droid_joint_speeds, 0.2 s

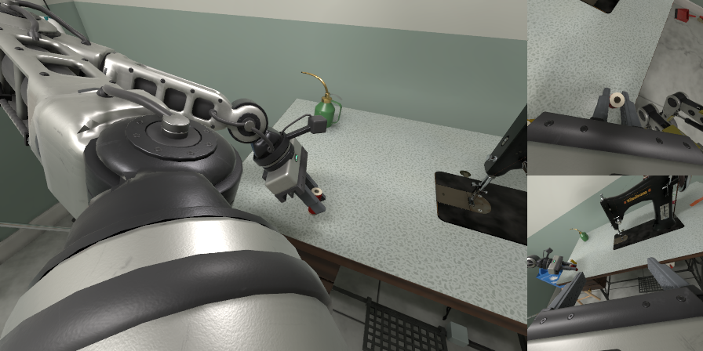R joints 31 37 -10 138 -105 75 16, 391 -82 238, 46 80 -38, 79 -57 -24, 110. L joints 72 124 -97 138 -82 30 -27, 283 358 63, 55 -33 -77, -51 -86 0, 19. Torso joints 297. Camera 69 79 420, 26 71 -66, 94 -35 0

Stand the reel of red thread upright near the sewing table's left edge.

[0.00, 0.00, 0.00, 0.00, 0.00, 0.00, 0.00, 0.00, 0.15, -0.10, 0.02, -0.44, 0.55, 0.21, -0.57, 1.00, 0.000]
